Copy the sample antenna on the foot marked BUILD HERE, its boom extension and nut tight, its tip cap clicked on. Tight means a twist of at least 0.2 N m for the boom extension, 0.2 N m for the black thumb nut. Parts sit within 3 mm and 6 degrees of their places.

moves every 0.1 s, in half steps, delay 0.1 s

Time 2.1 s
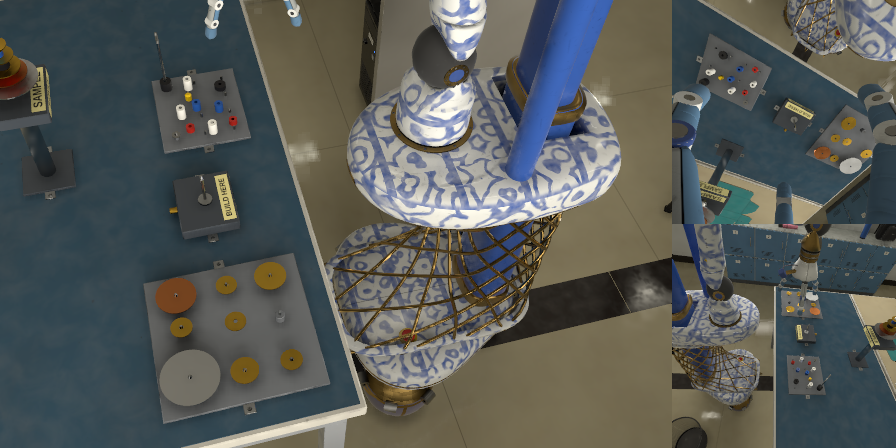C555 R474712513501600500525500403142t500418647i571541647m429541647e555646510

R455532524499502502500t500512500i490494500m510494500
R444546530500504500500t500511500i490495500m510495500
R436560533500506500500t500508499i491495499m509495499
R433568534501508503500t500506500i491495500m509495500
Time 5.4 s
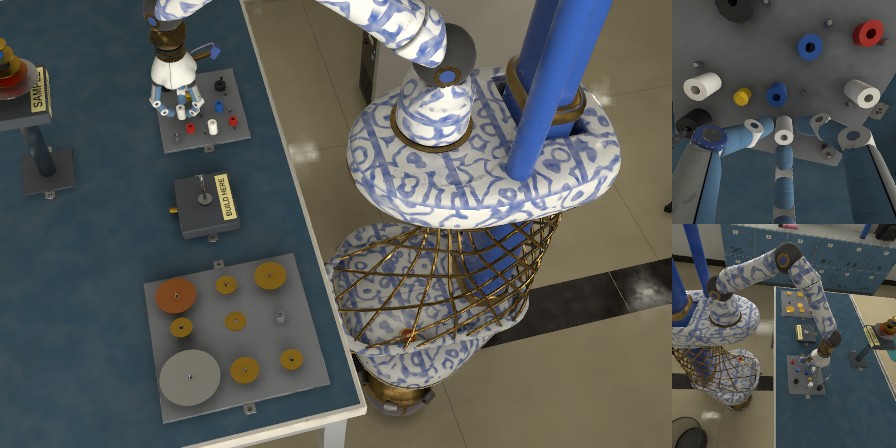C555 R433795534500600500501500400022t500481647i517510647m483510647e490680508

Rt500505500i495498500m505498500
Rt500505500i495498500m505498500
Rt500501500i498499499m502499499
Rt500503498i494497497m506496497
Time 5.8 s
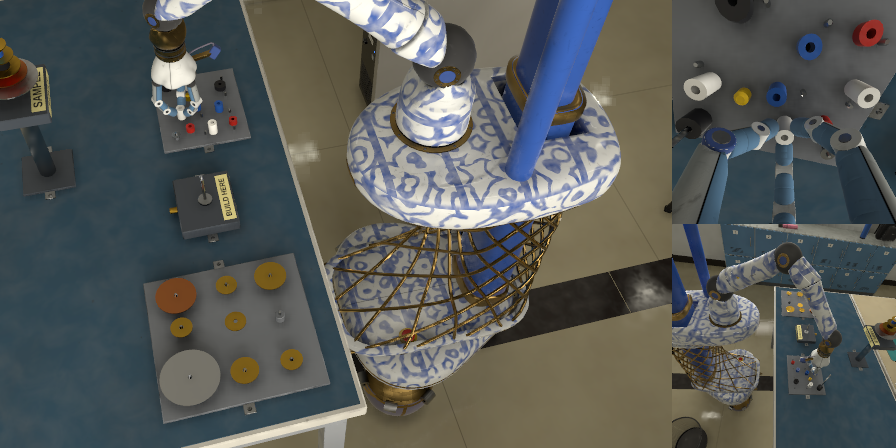C555 R433795534500600500501500400014t500486647i513508648m486508648e490680508

Rt500506496i491495494m509494494
R500490500m509495495
R501474498i492496496
R504452491500502500500i493496497
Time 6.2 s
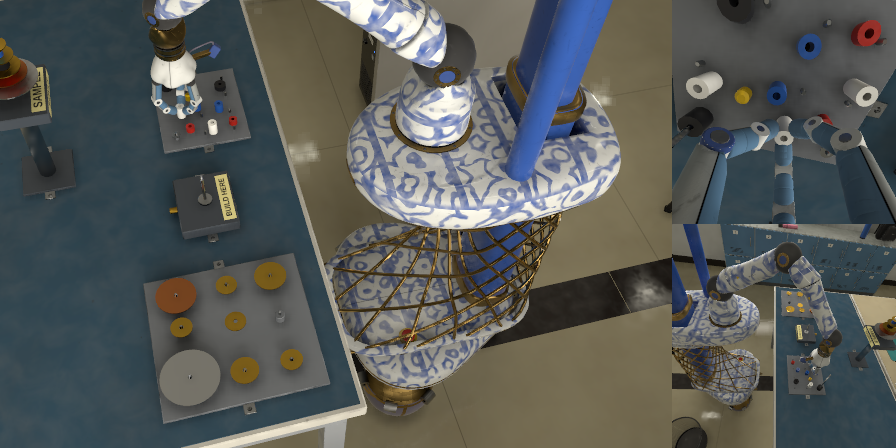C555 R433793534500600500501500400012t500486646i512507646m487507647e490680508

R507434479
R513426460500506500500
R520428437500510500500
R526434420501512498500e549458451
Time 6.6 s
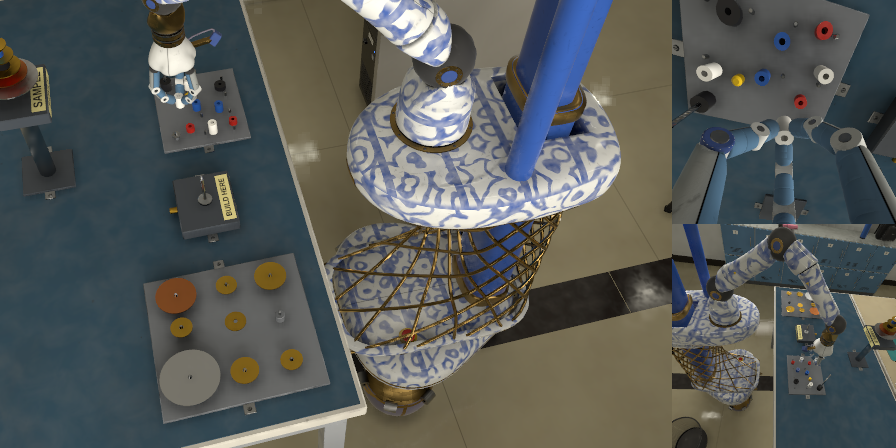C555 R434781529499600500499500400013t500486646i513507646m487507647e497672505

R528444410501514498500e548464449
R530454404498516499500e547468455
R532462400498516499500
R533470397499516497500
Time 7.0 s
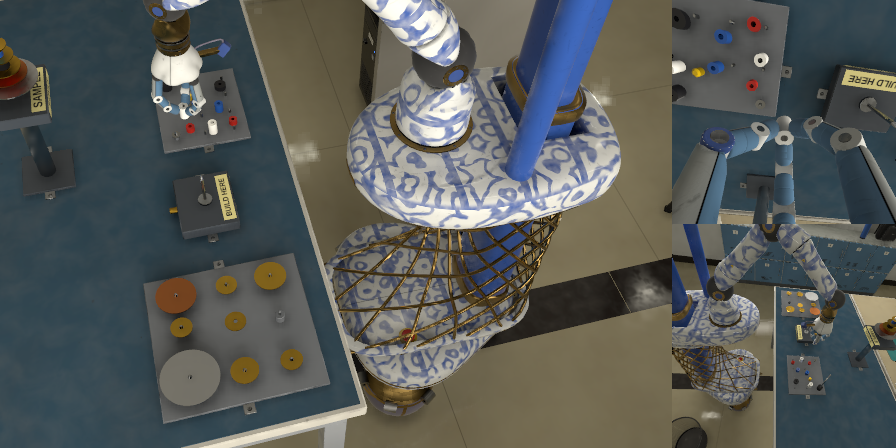C555 R440769511499600500488500401013t500486646i513507646m487507647e508663495

R533476397499514497500
R532482399498512499500
R530492404500510500500
R523502421
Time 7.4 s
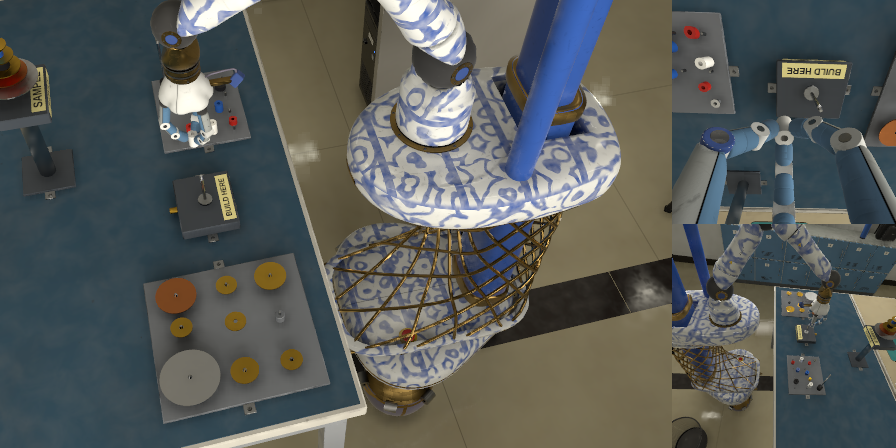C555 R448763486499600500476500403013t500486646i513507646m487507647e517659487

R516512448498502499500
R508514475
R504508491
hold
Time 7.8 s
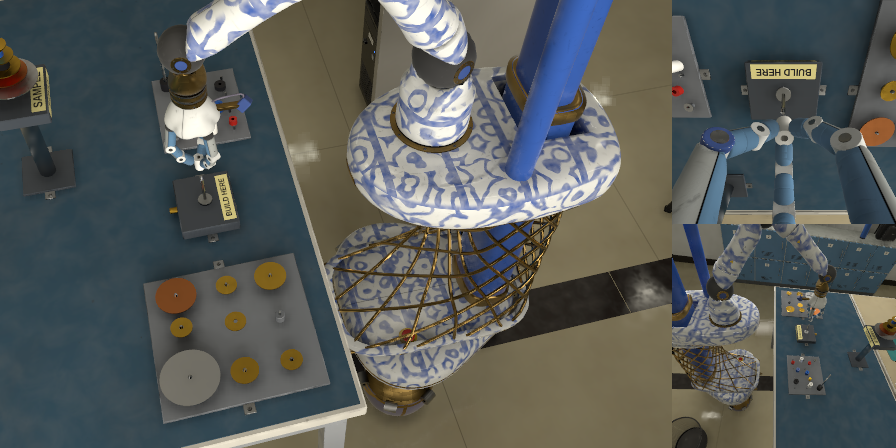C555 R451765476500600500475500403013t500486646i513507646m487507647e520659483

hold
hold
R498514504t500505498i492497496
R496528505
R497528503
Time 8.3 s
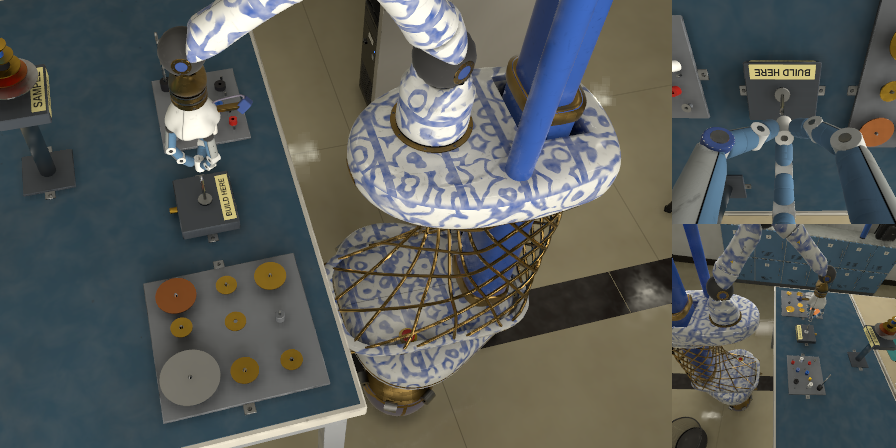C555 R451766476500600500475500403013t500486646i513507646m487507647e519659483

R499522502
R499516502
R500512500
hold
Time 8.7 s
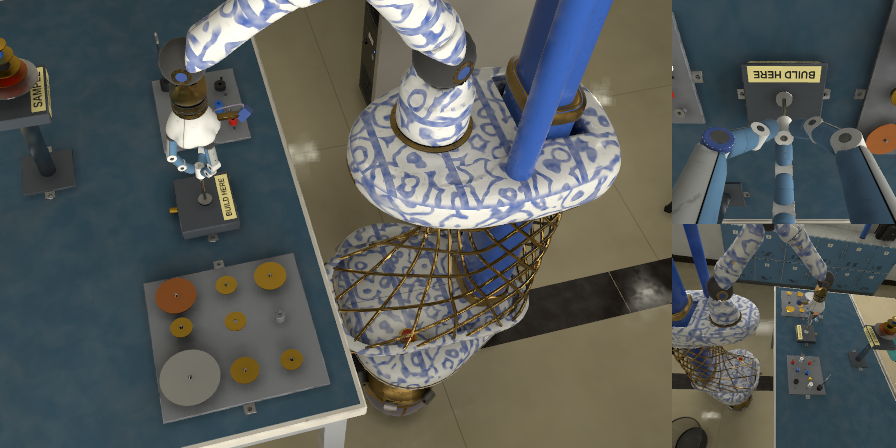C555 R451771477500600500475500403013t500486646i512507646m487507647e516661482

hold
hold
R500512500
R500528500
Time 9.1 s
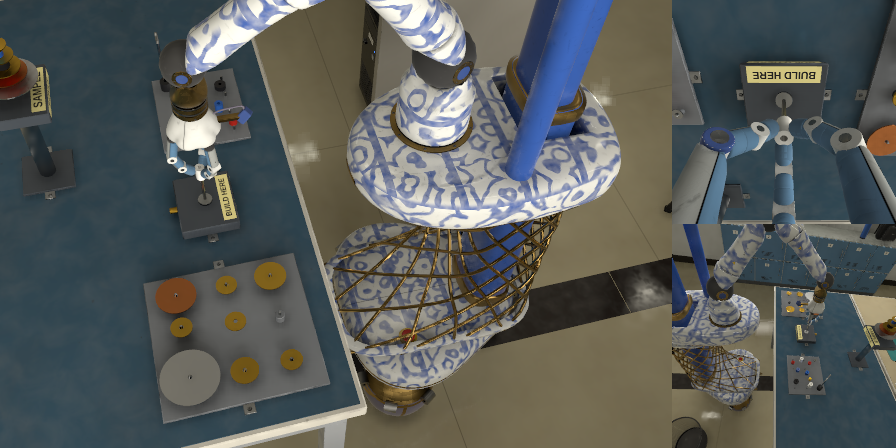C555 R451772476500600500475500403013t500486646i512507646m487507647e516661482

R499544502e481520483
R499552502e477524482
R502552501e475522487
R502544501e479518493
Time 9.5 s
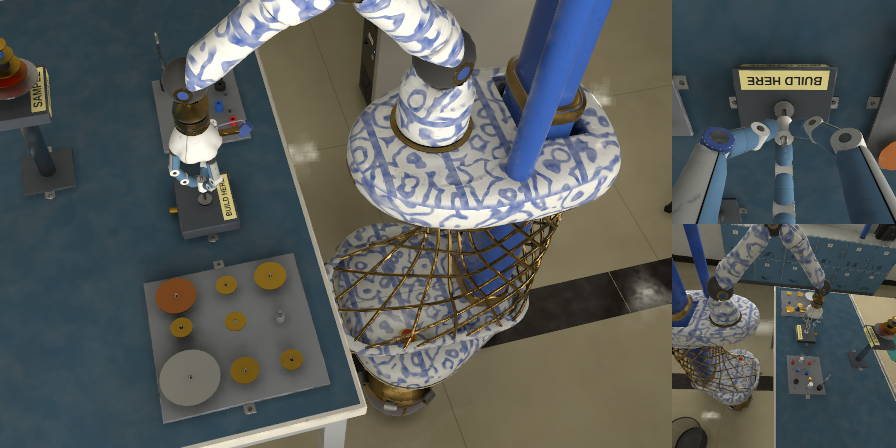C555 R451783476500600500475500403013t500486646i512507646m487507647e512665479

R500530500e484514496
R500518500t500504498i494497497m507496496e490508498
Rt500501499i498499499m502499499e496504500
Rt500499500i501500500m499500500
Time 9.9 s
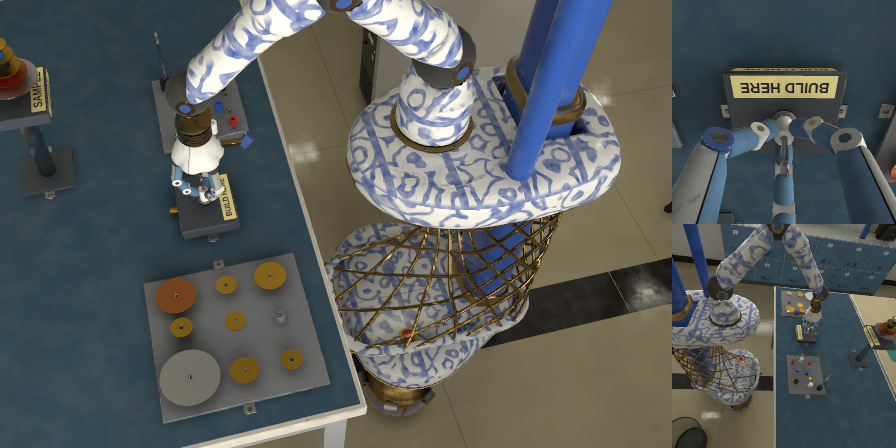C555 R451789476500600500475500403013t500486646i512507646m487507647e508668478

R500498500t500499500i501501500m499501500
Rt500498500i502501500m499501500
Rt500498500i502501500m498501500
Rt500494500i505503500m495503500
Rt500489500i509506500m491506500
